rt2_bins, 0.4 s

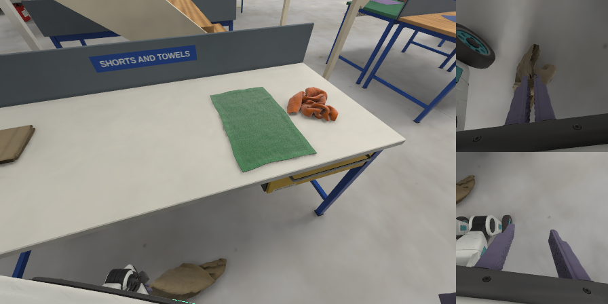R 218 -417 899, 0 0 -100, -18 -98 0, 60. L 172 344 405, 0 0 -100, 60 80 0, 7. Base. Head 9 49. Camera 147 12 1331, 65 10 -75, 15 -99 0

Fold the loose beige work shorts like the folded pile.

0 128 128 147 128 128 128 135 128 128 147 128 128 128 246 128 128 128 128 128
